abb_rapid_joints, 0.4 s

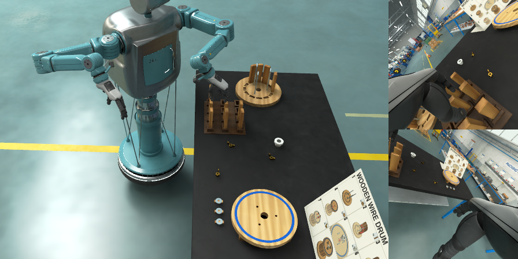R joints 93 107 -65 133 -92 72 -151, 358 -418 1103, 0 0 -100, 100 0 0, 96, tips 15 -12 123, 21 106 124, 4 106 125. L joints 104 7 -96 84 63 -100 112, 549 34 1024, 0 0 -100, -80 -60 0, 29, tips 15 -16 124, 16 -77 125, 6 -44 74. Torso joints 305. Base. Camera 1451 -1032 2157, -51 51 -69, 69 72 2
T_ROB_R: MoveAbsJ [92.9,106.5,-64.6,132.8,-92.0,71.9,-150.9], vmax, fine, tool0;
T_ROB_R: g_MoveTo 96.0;
T_ROB_R: Set_thumb [15.0,-11.9,123.1];
T_ROB_R: Set_index [21.2,105.6,124.2];
T_ROB_R: Set_middle [4.1,106.2,125.3];
T_ROB_L: MoveAbsJ [104.3,6.7,-96.1,84.4,63.4,-100.3,111.7], vmax, fine, tool0;
T_ROB_L: g_MoveTo 29.3;
T_ROB_L: Set_thumb [15.3,-16.1,124.4];
T_ROB_L: Set_index [15.5,-77.1,125.4];
T_ROB_L: Set_middle [6.3,-43.7,73.9];
Set_torso [305.3];
Set_base [0.0,0.0,0.0];

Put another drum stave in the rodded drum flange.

T_ROB_R: MoveAbsJ [92.9,106.6,-64.6,132.8,-91.9,71.8,-150.9], vmax, fine, tool0;
T_ROB_L: MoveAbsJ [100.0,-4.9,-97.9,71.0,63.0,-102.1,119.1], vmax, fine, tool0;
T_ROB_L: g_MoveTo 29.4;
T_ROB_L: Set_thumb [15.4,-16.0,124.4];
T_ROB_L: Set_index [15.6,-77.2,125.4];
T_ROB_L: Set_middle [6.3,-43.7,74.0];
Set_base [0.2,-0.1,0.0];
